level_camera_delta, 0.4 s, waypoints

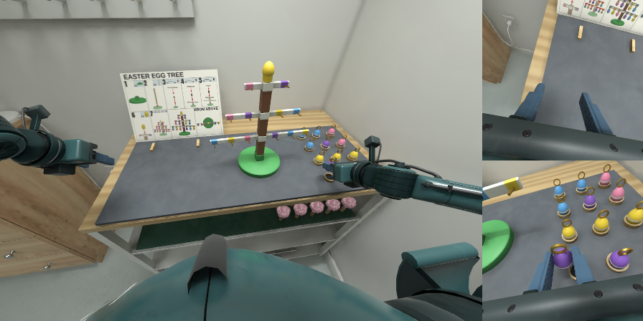R 309 396 383, -10 58 80, 99 0 13, 28. L -399 314 315, -8 82 56, 99 0 14, 56. Base. Camera 1340, 0 70 72, 100 0 0

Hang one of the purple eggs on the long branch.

R357467529500495500472 L500500500 B500500500
